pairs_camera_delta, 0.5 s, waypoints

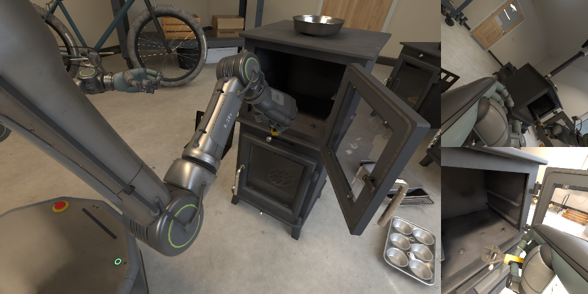R 154 -72 713, 0 44 90, 99 9 -5, 4, tips 20 38 127, 22 68 130, 7 54 75, -12 51 66, -26 50 60. L -228 -227 836, 81 37 -46, -59 46 -67, 19, tips 20 -30 128, 20 -82 130, 7 -51 88, -12 -48 78, -26 -47 71. Camera 921, 3 -81 -59

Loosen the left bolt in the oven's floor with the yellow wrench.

R: position x=+10 y=-5 z=+75 rotation rx=-8.2 ry=+4.4 rz=+2.5 grip=-4 thumb thumb_x=+4 thumb_y=+21 thumb_z=-11 index index_x=+5 index_y=-22 index_z=-16 middle middle_x=+0 middle_y=-1 middle_z=-1 ring ring_x=+0 ring_y=+0 ring_z=+0 little little_x=+0 little_y=+0 little_z=+0 | L: position x=+0 y=+0 z=+0 grip=+1 thumb thumb_x=+0 thumb_y=+0 thumb_z=+0 index index_x=+0 index_y=+0 index_z=+0 middle middle_x=+0 middle_y=+0 middle_z=+0 ring ring_x=+0 ring_y=+0 ring_z=-1 little little_x=+0 little_y=+0 little_z=-1
